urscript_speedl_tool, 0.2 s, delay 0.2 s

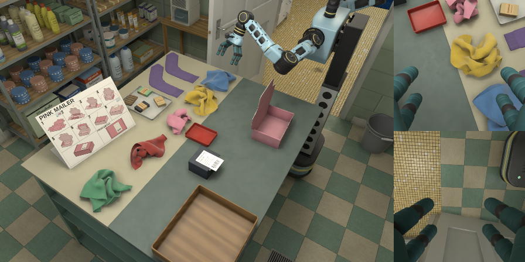R 1058 1161 2186, 0 100 0, -50 0 -87, 57, tips 18 -37 131, 19 36 131, -19 37 131, -19 -37 131. L 171 919 1408, -37 88 -29, -61 0 80, 95, tips 19 56 131, 19 -55 131, -19 -55 131, -19 55 131. Base. Camera 1233, 1 73 69, 100 -1 0

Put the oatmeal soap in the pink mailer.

speedl(in_tool([0.000, 0.000, 0.000, 0.00, 0.00, 0.00]), a=5) # right
rq_move(124) # right
set_thumb([0.000, 0.000, 0.000]) # right
set_index([0.000, 0.000, 0.000]) # right
set_middle([0.000, 0.000, 0.000]) # right
set_ring([0.000, 0.000, 0.000]) # right
speedl(in_tool([0.000, 0.002, 0.000, 0.00, 0.00, 0.00]), a=5) # left
rq_move(38) # left
set_thumb([0.000, 0.000, 0.000]) # left
set_index([0.000, 0.000, 0.000]) # left
set_middle([0.000, 0.000, 0.000]) # left
set_ring([0.000, 0.000, 0.000]) # left
set_base([0.295, -0.001, 0.00])
